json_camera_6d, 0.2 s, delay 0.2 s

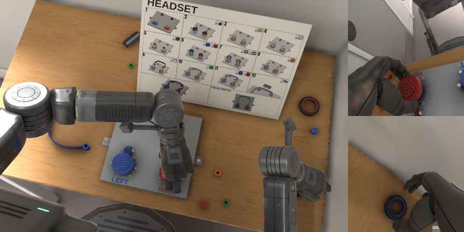R 332 176 1048, -1 36 93, 98 20 -6, 68, tips 14 5 124, 23 88 126, 7 89 125, -10 40 66, -21 39 60. L -10 151 1053, 0 36 93, -18 -92 36, 50, tips 15 -13 124, 23 -79 125, 6 -78 125, -10 -42 56, -22 -42 51. Base. Camera 1083, 1 -36 -93
{"right": {"position": [0.332, 0.176, 1.048], "rotation": [0.208, -0.912, 0.353, 0.978, 0.198, -0.064], "gripper": 0.068, "thumb": [0.014, 0.005, 0.124], "index": [0.023, 0.088, 0.126], "middle": [0.007, 0.089, 0.125], "ring": [-0.010, 0.040, 0.066], "little": [-0.021, 0.039, 0.060]}, "left": {"position": [-0.010, 0.151, 1.053], "rotation": [-0.984, 0.163, -0.066, -0.176, -0.917, 0.358], "gripper": 0.050, "thumb": [0.015, -0.013, 0.124], "index": [0.023, -0.079, 0.125], "middle": [0.006, -0.078, 0.125], "ring": [-0.010, -0.042, 0.056], "little": [-0.022, -0.042, 0.051]}, "base": [0.000, 0.000, 0.000]}

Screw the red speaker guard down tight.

{"right": {"position": [0.331, 0.176, 1.048], "rotation": [0.208, -0.913, 0.352, 0.978, 0.198, -0.064], "gripper": 0.069, "thumb": [0.015, 0.005, 0.124], "index": [0.023, 0.088, 0.126], "middle": [0.007, 0.089, 0.125], "ring": [-0.010, 0.040, 0.066], "little": [-0.021, 0.039, 0.060]}, "left": {"position": [-0.010, 0.151, 1.053], "rotation": [-0.749, 0.621, -0.233, -0.663, -0.698, 0.270], "gripper": 0.055, "thumb": [0.014, -0.010, 0.124], "index": [0.024, -0.081, 0.125], "middle": [0.006, -0.080, 0.125], "ring": [-0.010, -0.042, 0.056], "little": [-0.021, -0.042, 0.050]}, "base": [0.000, 0.000, 0.000]}
